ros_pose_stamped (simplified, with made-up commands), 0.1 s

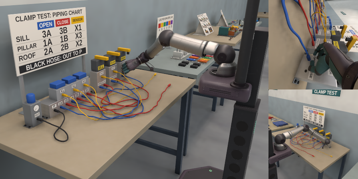R 763 -89 53, 75 9 -66, -3 99 10, 11, tips 18 29 106, 18 66 107, 6 44 73, -10 41 64, -21 39 59. Base. Camera -214 1517 671, 45 -82 -37, -87 -49 2
pose: {position: {x: 0.7630, y: -0.0892, z: 0.0528}, orientation: {x: 0.006, y: 0.911, z: 0.052, w: 0.409}}
gripper: {position: 0.0110}
thumb: {thumb_x: 0.0178, thumb_y: 0.0287, thumb_z: 0.1064}
index: {index_x: 0.0180, index_y: 0.0657, index_z: 0.1074}
middle: {middle_x: 0.0063, middle_y: 0.0437, middle_z: 0.0731}
ring: {ring_x: -0.0098, ring_y: 0.0411, ring_z: 0.0636}
little: {little_x: -0.0211, little_y: 0.0385, little_z: 0.0589}
base: {forward: 0.0000, left: 0.0000, turn_left: 0.000}

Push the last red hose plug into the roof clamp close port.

pose: {position: {x: 0.7561, y: -0.0915, z: 0.0756}, orientation: {x: 0.006, y: 0.911, z: 0.052, w: 0.408}}
gripper: {position: 0.0109}
thumb: {thumb_x: 0.0180, thumb_y: 0.0286, thumb_z: 0.1064}
index: {index_x: 0.0180, index_y: 0.0655, index_z: 0.1074}
middle: {middle_x: 0.0063, middle_y: 0.0437, middle_z: 0.0732}
ring: {ring_x: -0.0098, ring_y: 0.0410, ring_z: 0.0652}
little: {little_x: -0.0207, little_y: 0.0384, little_z: 0.0592}
